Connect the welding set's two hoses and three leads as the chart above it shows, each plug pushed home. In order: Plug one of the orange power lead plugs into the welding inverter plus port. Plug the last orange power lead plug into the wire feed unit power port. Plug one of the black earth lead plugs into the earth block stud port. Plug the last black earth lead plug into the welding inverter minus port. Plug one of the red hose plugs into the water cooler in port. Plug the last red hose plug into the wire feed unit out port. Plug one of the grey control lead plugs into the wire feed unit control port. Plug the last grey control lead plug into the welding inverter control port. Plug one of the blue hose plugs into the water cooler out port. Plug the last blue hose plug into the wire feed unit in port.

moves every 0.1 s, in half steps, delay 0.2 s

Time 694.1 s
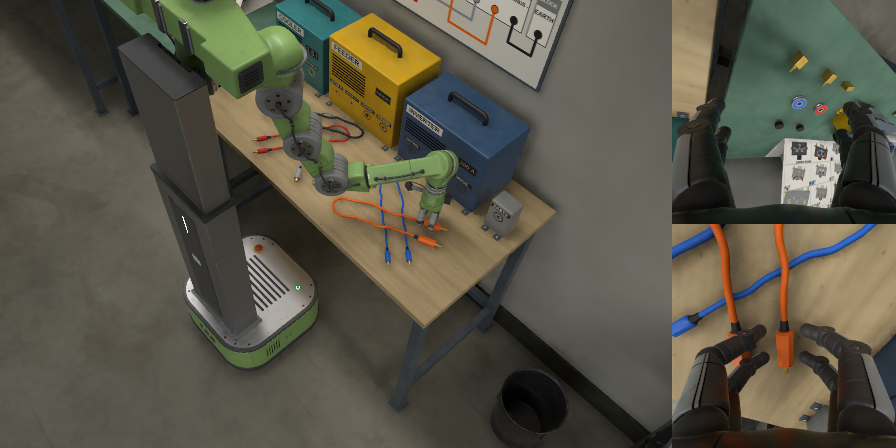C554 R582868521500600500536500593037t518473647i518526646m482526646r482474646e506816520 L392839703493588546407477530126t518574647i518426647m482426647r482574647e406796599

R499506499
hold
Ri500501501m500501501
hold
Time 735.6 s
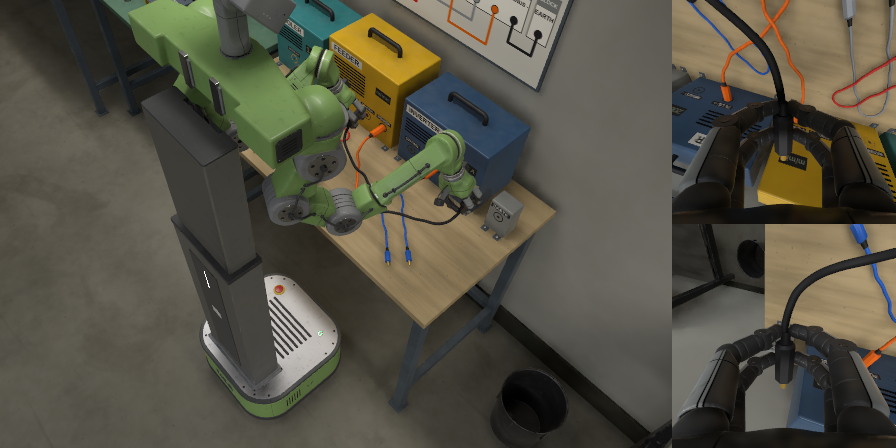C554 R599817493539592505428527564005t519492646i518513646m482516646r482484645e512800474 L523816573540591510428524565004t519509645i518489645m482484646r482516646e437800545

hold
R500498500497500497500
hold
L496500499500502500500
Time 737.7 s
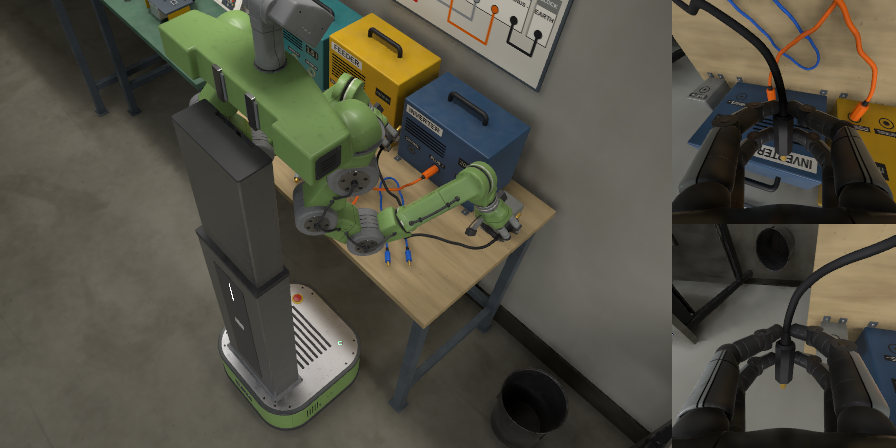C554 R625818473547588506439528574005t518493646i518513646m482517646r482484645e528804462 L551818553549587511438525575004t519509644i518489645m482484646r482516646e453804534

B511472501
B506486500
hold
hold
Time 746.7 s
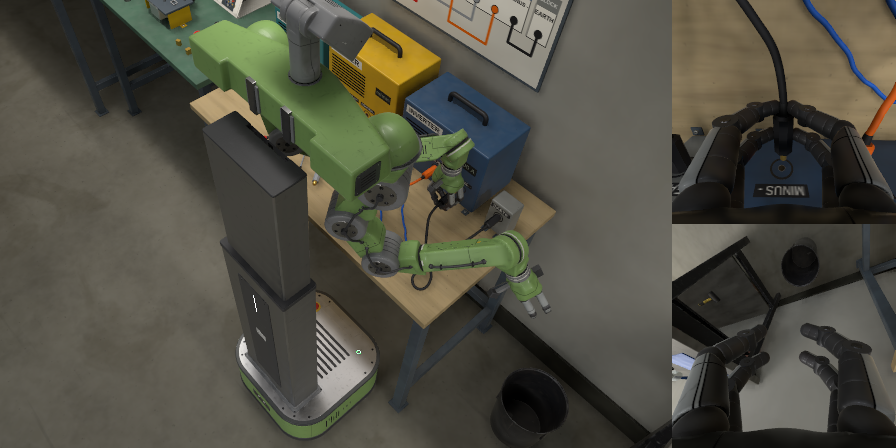C554 R641839431548587492476522594036t518474647i518526646m482526646r482474646e540811451 L593856530501600502432499573004t519509645i518489645m482484646r482516646e515797527

hold
hold
hold
L503500506501502499500
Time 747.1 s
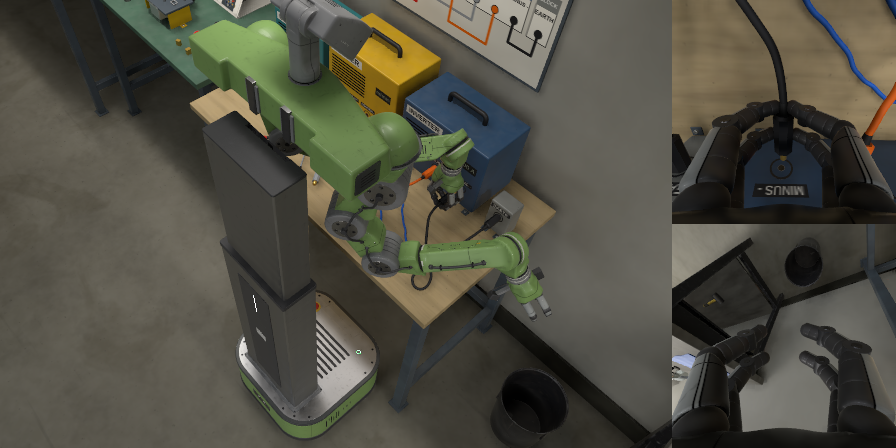C554 R641839430548587490477523595036t518474647i518526646m482526646r482474646e540811451 L593856530501600502432499573004t519509645i518489645m482484646r482516646e515797527

L510502509
L513502512501504496500
R497498500 L512502514
L510500512
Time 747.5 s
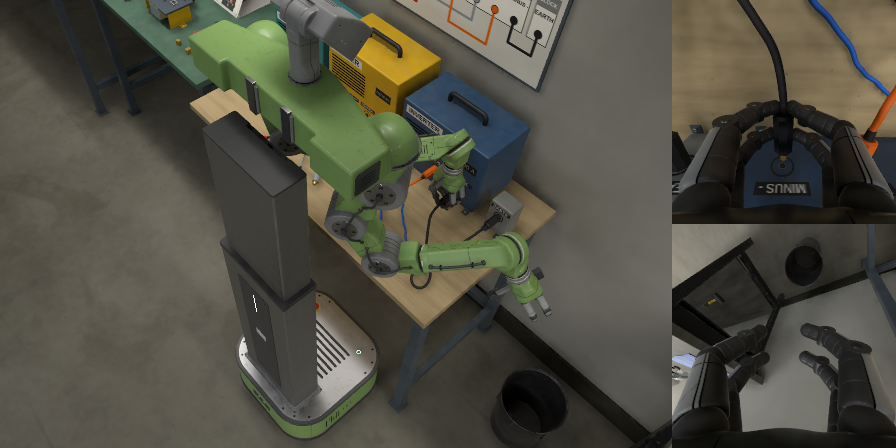C554 R641839430548587490477523595036t518474647i518526646m482526646r482474646e540811451 L595857531501600502433499574004t519509645i518489645m482484646r482516646e516797527

L509498511
L508498510
L508498510
L503498506
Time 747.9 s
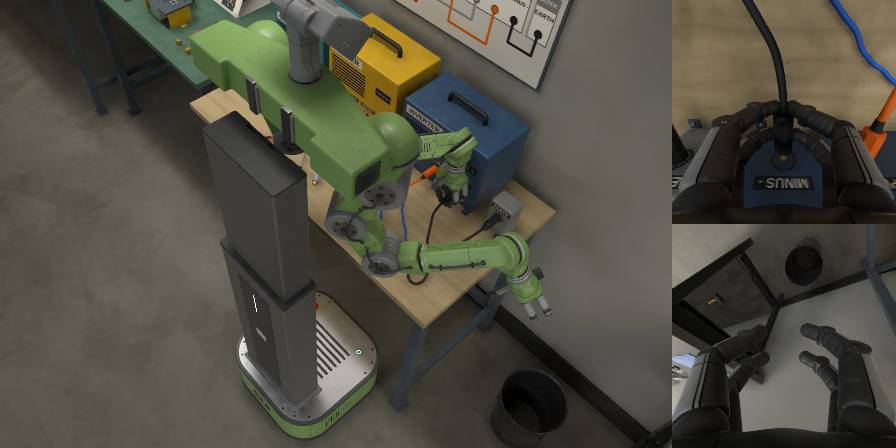C554 R641839430548587490477523595036t518474647i518526646m482526646r482474646e540811451 L598857534503600503434500575004t519509645i518489645m482484646r482516646e518796528

hold
hold
hold
L506498508
L513498515
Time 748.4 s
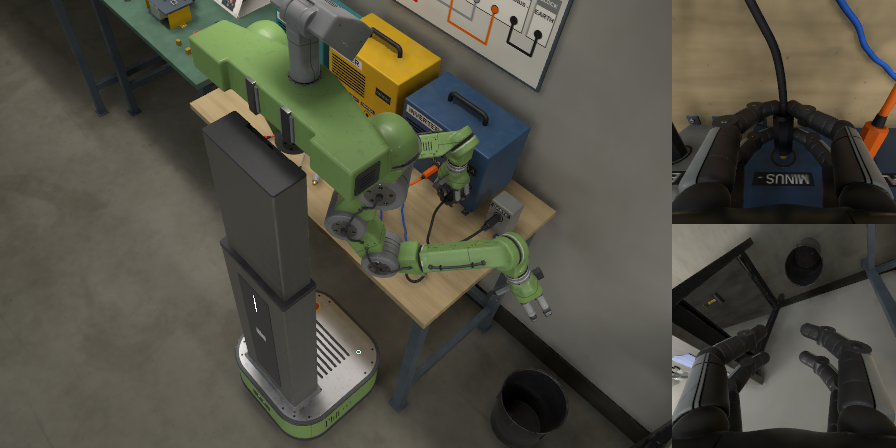C554 R641839430548587490477523595036t518474647i518526646m482526646r482474646e540811451 L599857535503600503434500575004t519509645i518489645m482484646r482516646e520795528

L519498520
L519498520
L515498519501502499500
hold
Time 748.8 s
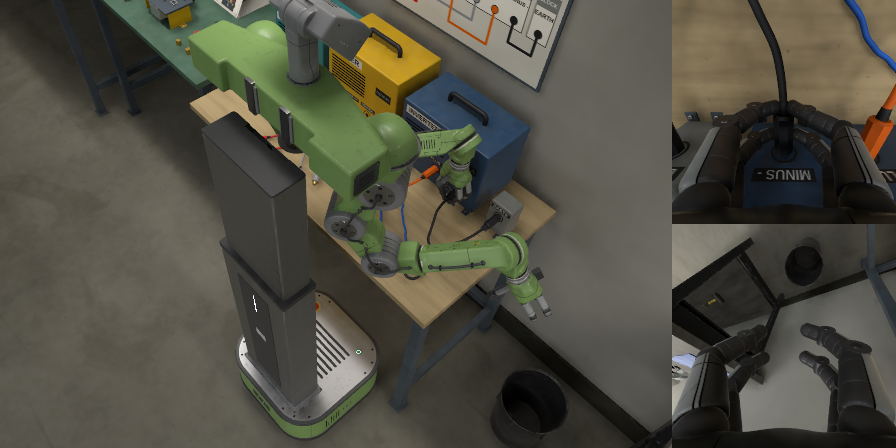C554 R641839430548587490477523595036t518474647i518526646m482526646r482474646e540811451 L601857536502600502433500575004t519509645i518489645m482484646r482516646e522794529

L506498508
L500498503
L496498499
L494498497
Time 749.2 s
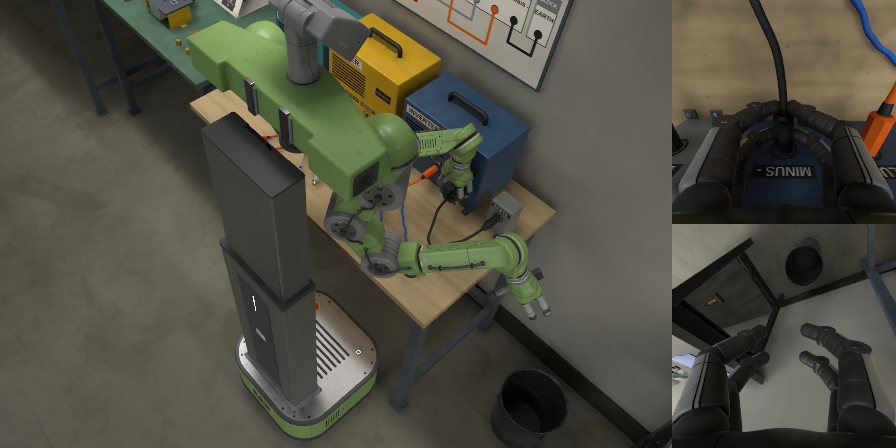C554 R641839430548587490477523595036t518474647i518526646m482526646r482474646e540811451 L601857537503600503434500575004t519509645i518489645m482484646r482516646e523793530

L494498497
L494498497
hold
hold
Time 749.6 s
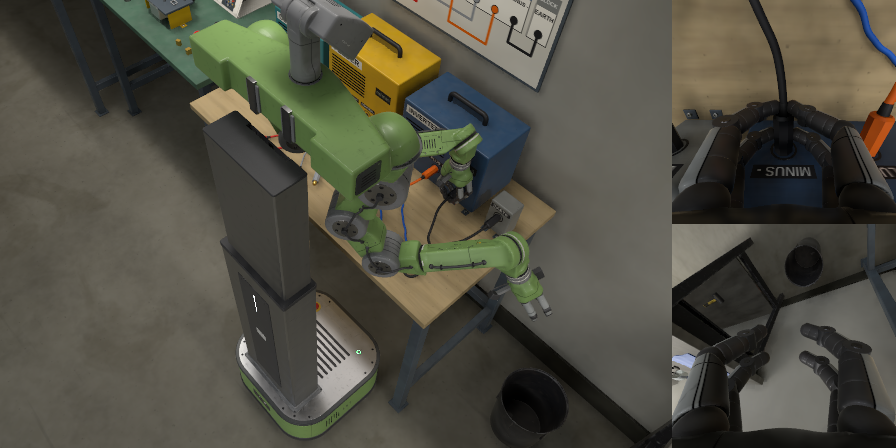C554 R641839430548587490477523595036t518474647i518526646m482526646r482474646e540811451 L601857537503600503434500575004t519509645i518489645m482484646r482516646e522794529

hold
L496498499t499477486i500534478m500540476r500461476
L497498500t499491494i500518490m500523489r500477489
L497498500500500500500t500508501i500496500m500501499r500499499
L496494499t500514502i500488502m500493501r500507501
L487472491t500514502i500486502m500492500r500507500
L474448484500498500500m500493500r500507500
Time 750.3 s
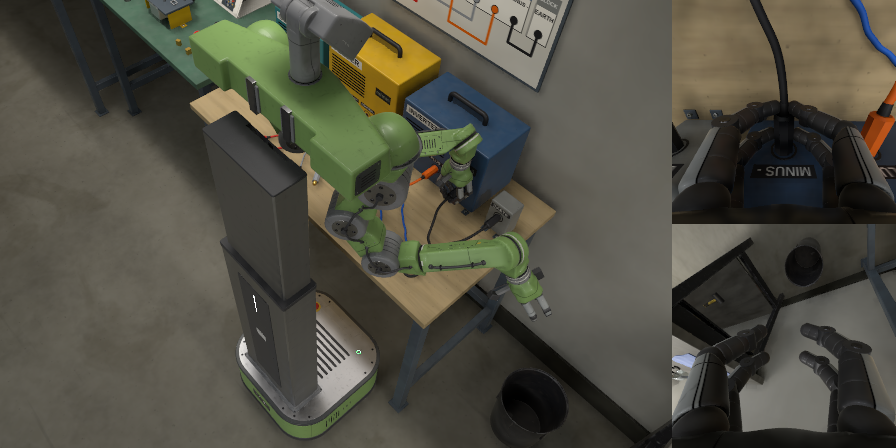C554 R641839430548587490477523595036t518474647i518526646m482526646r482474646e540811451 L601857537503600503434500575007t519511644i518489645m482483646r482517646e522794529

L453434492501486493500t500502500i500496500m500497500r500502500
L434438510503470484500t500499500
L424458531502458477500i500501500m500501500
L421478545500450473500
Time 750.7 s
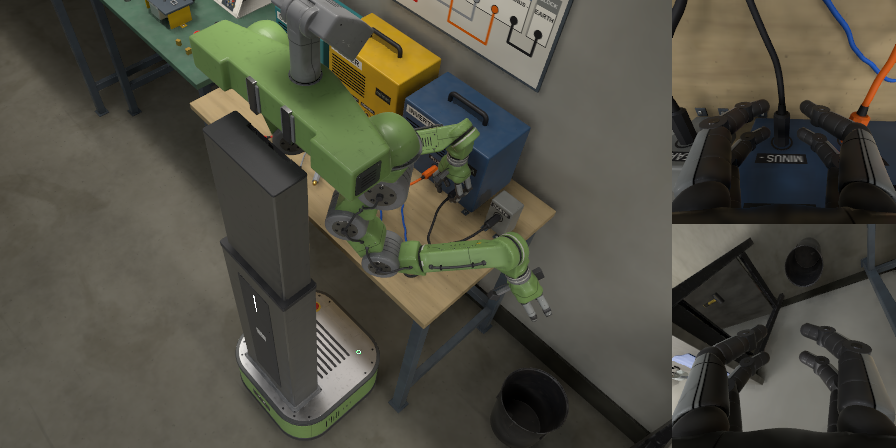C554 R641839430548587490477523595036t518474647i518526646m482526646r482474646e540811451 L597848535505600504431501573033t519525646i518476647m482476646r482524646e516795528

L423490555499446472500e395542505
L425494559496446472500e394534501
L424494563493446472500
L421494566492446473500
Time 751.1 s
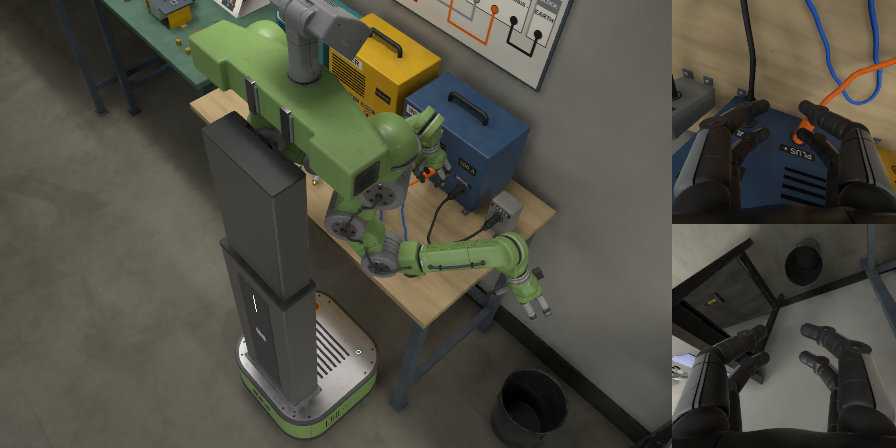C554 R641839430548587490477523595036t518474647i518526646m482526646r482474646e540811451 L582842543522597509413516546031t519523646i518476647m482476646r482524646e495804528

L418494572493446478500
L420496576492448482500
L427496583491450486500
L436496588490450491500
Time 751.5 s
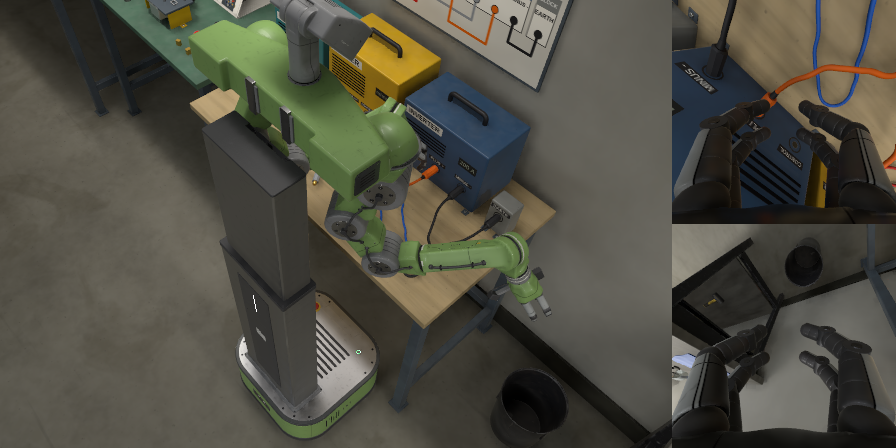C554 R641839430548587490477523595036t518474647i518526646m482526646r482474646e540812451 L567841557536592514407535510031t519523646i518477647m482476646r482524646e475810527

L439498594489452501500
L441498595486454509500
L435498592485454513500
L428500588484454515500
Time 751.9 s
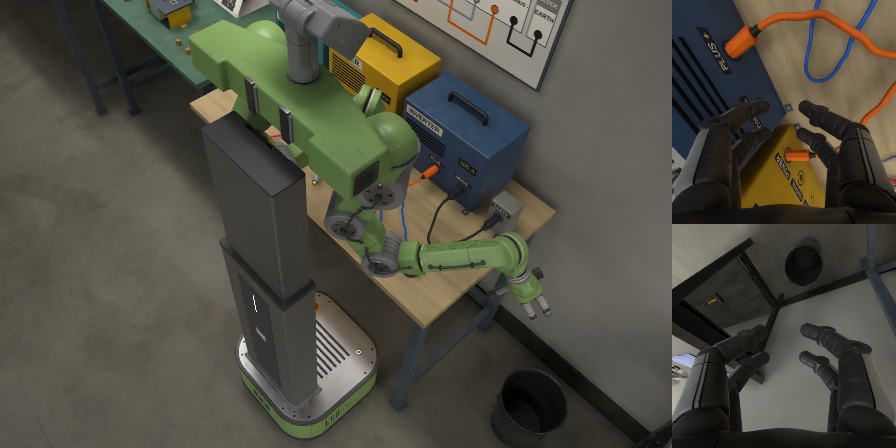C554 R641839430548587490477523595036t518474647i518526646m482526646r482474646e540812451 L553840575536591520412540475031t519523646i518477647m482476646r482524646e469811526

L423500587485454511500
L422500586490454505500
L419502586497452497500
L416504583501452493500e492504509
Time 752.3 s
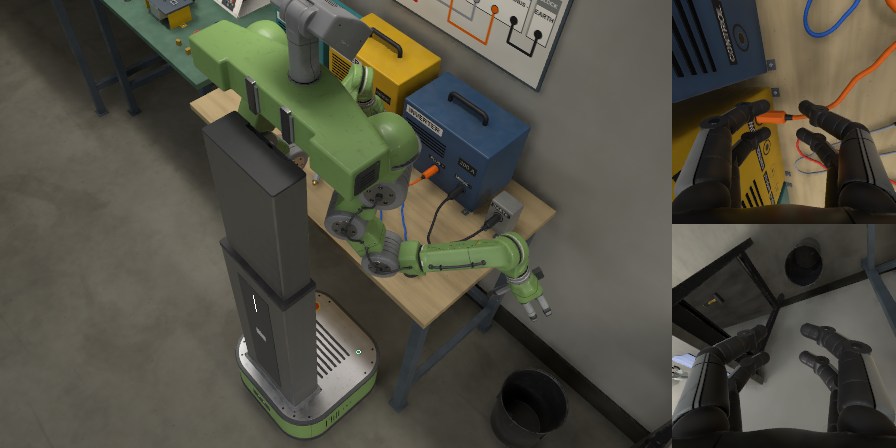C554 R641839430548587490477523595036t518474647i518526646m482526646r482474646e540812451 L539840593523596518423529444031t519523646i518477647m482476646r482524646e474809531

L409506579501452493500e490502508
L400506568497452494500e492500512
L392508553490454499500e494498516
L386508539485456502500e494494519
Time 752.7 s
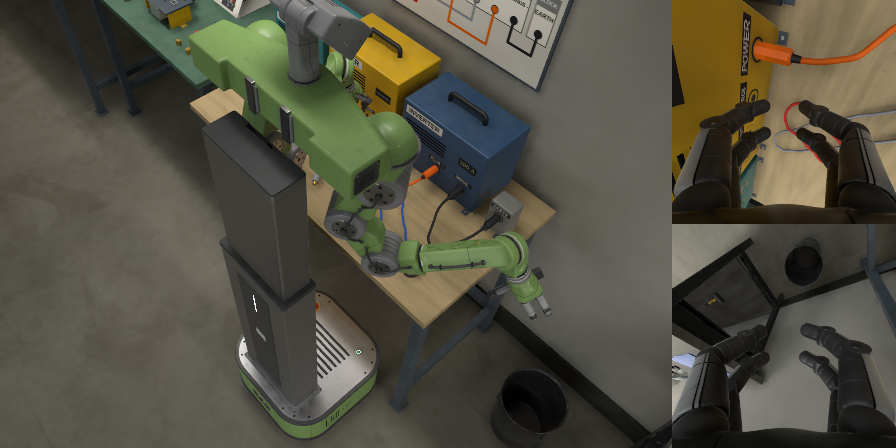C554 R641839430548587490477523595036t518474647i518526646m482526646r482474646e540811451 L522841611520595523447530421031t519523646i518477647m482476646r482524646e473809534

Re500498500 L380508528483456504500e491488522
L376508520482458505500
L373510515480460507500
L371508502479460508500
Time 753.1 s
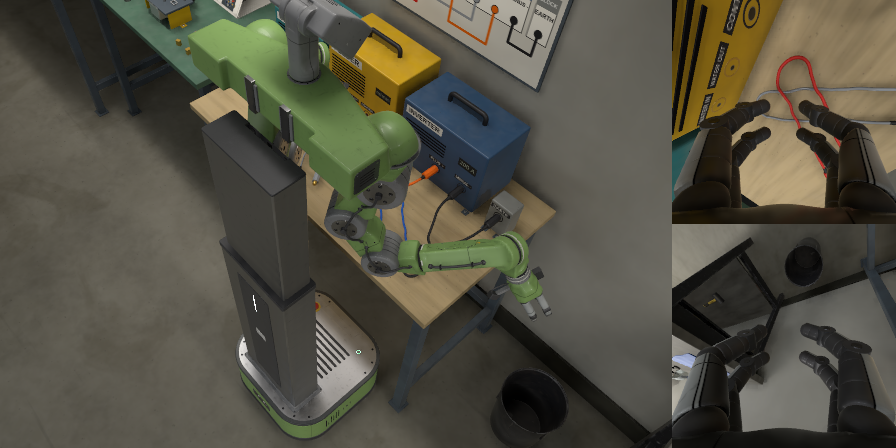C554 R641839430548587490477523595036t518474647i518526646m482526646r482474646e540811451 L498843620513597519476522406031t519523646i518477647m482476646r482524646e472808538

L371508445481460509500
L378512384482462511500
L397524366483466509500
L420534389486470509500
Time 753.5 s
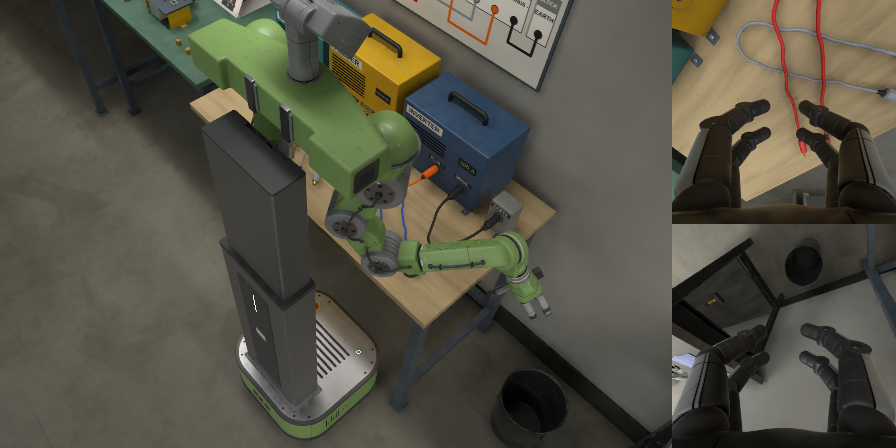C554 R641839430548587490477523595036t518474647i518526646m482526646r482474646e540811451 L472845618505599508503508400031t519523646i518477647m482476646r482523646e468806539

L455546437490482508500
Re500502500 L483548477e505508480
L497532500
L500514503499500501500
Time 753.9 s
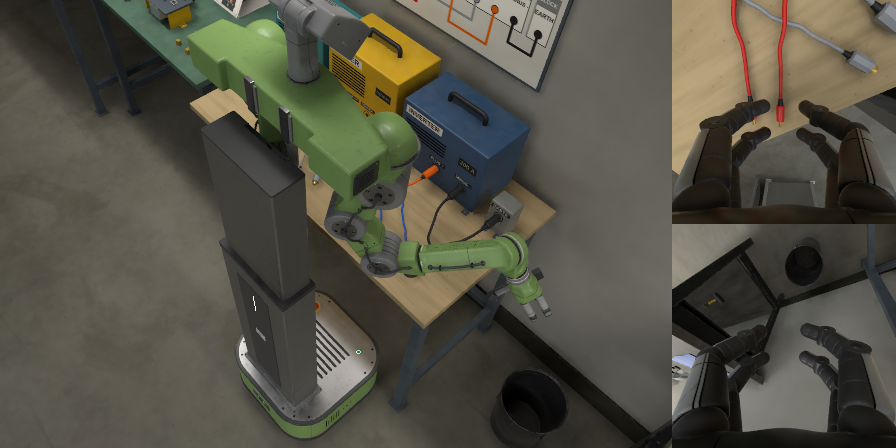C554 R641839430548587490477523595036t518474647i518526646m482526646r482474646e540811451 L456851595500600501523501403031t519523646i518477647m482476646r482523646e469807522

hold
hold
hold
hold
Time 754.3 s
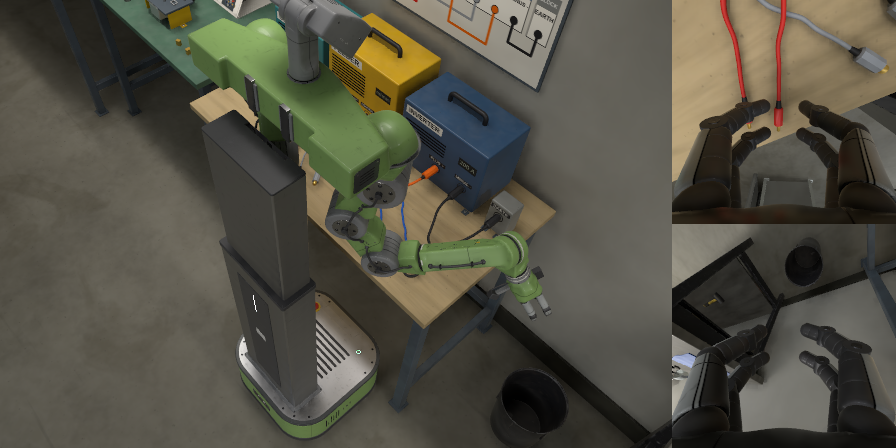C554 R641839430548587490477524595036t518474647i518526646m482526646r482474646e540811451 L455855596499600500524500403031t519523646i518477647m482476646r482523646e469808521

hold
L500500500
hold
hold
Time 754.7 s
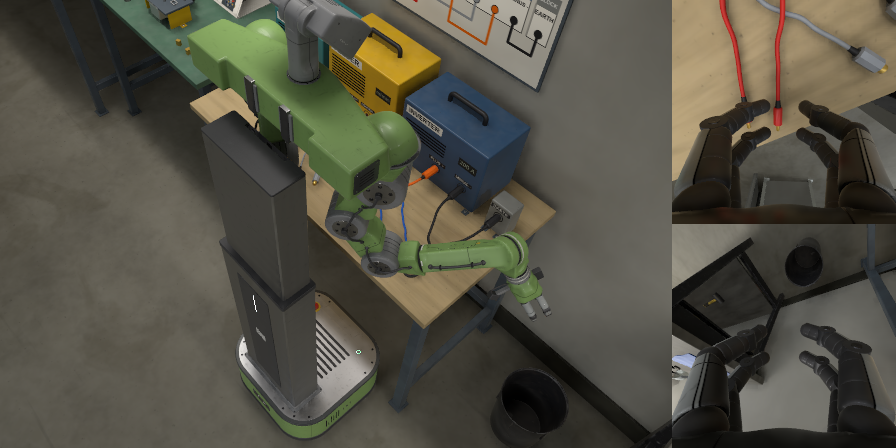C554 R641839430548587490477523595036t518474647i518526646m482526646r482474646e540811451 L455855595499600500524500403031t519523646i518477647m482476646r482523646e469808521

hold
L490524505
L482548508
L479566511
L483568509500502500500
